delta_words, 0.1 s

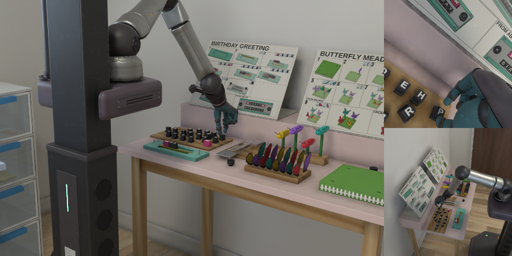R 129 542 1913, 0 100 1, 59 -1 81, 10, tips 15 29 124, 15 64 126, 6 44 74, -10 41 65, -22 39 60. Base. Camera 589, 0 27 96, 100 -2 0

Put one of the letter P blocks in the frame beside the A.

R left 1 down 12 tipaway 0 close 8t500505500i501493500m500500499r500500500l501500499 B500500500
